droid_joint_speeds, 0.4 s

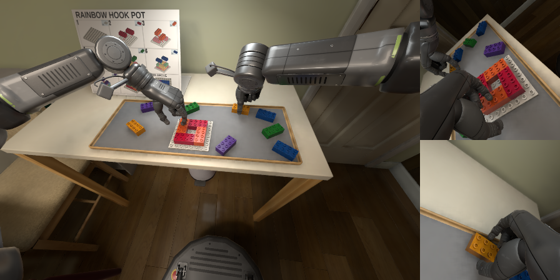R joints 128 16 -116 88 76 -68 88, 629 -52 850, 0 0 -100, 98 -21 0, 25, tips 15 19 124, 15 75 126, 6 44 74, -10 41 66, -21 39 60. L joints 112 51 -91 94 124 -70 -52, 515 168 866, 1 -2 -100, 2 100 -2, 23, tips 15 -20 124, 15 -72 125, 6 -43 74, -10 -40 66, -21 -39 60. Torso joints 137. Base. Head 6 39. Camera 194 10 1202, 60 8 -79, 11 -99 -3

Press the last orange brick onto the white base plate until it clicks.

[0.00, 0.00, 0.00, -0.02, 0.00, 0.00, -0.01, 0.74, 0.000, 0.000, 0.000, 0.000, 0.000, 0.000, 0.000, 0.000, 0.000, 0.000, 0.000, 0.000, 0.000, 0.000, 0.000, -0.04, 0.00, 0.00, -0.01, -0.02, 0.03, -0.02, 0.74, 0.000, 0.000, 0.000, -0.002, -0.006, 0.001, 0.000, 0.000, 0.000, 0.000, 0.000, 0.000, 0.000, 0.000, 0.000, -0.001, 0.000, 0.000, 0.000, 0.00, 0.00]
